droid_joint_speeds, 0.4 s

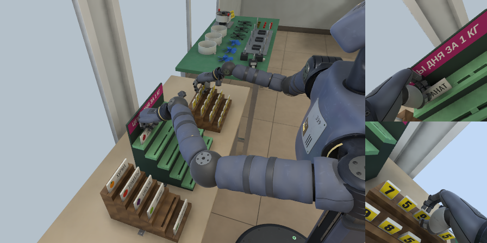R joints 1 49 12 85 47 -45 -7, 539 -581 952, 23 -15 -96, 97 -10 24, 19, tips 15 30 125, 24 64 125, 6 64 125, -10 40 66, -22 39 60. L joints 74 -5 -85 60 26 -62 71, 682 -137 1038, 26 -5 -97, -96 13 -26, 1, tips 15 -40 124, 24 -56 125, 6 -55 125, -10 -43 56, -22 -42 51. Torso joints 803. Base. Camera 333 587 1729, 20 -74 -64, -97 -23 -4

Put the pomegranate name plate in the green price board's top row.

[0.07, 0.04, -0.05, -0.05, 0.04, -0.10, 0.00, 0.94, 0.000, 0.020, 0.002, 0.000, -0.018, 0.001, 0.000, -0.018, 0.001, 0.000, 0.000, 0.000, 0.000, 0.000, 0.000, -0.03, 0.05, -0.06, 0.15, -0.26, -0.03, 0.21, 0.96, -0.005, 0.054, 0.020, 0.006, -0.027, 0.009, 0.001, -0.030, 0.013, 0.000, 0.000, 0.000, 0.000, 0.000, 0.000, 0.000, 0.000, 0.000, 0.000]
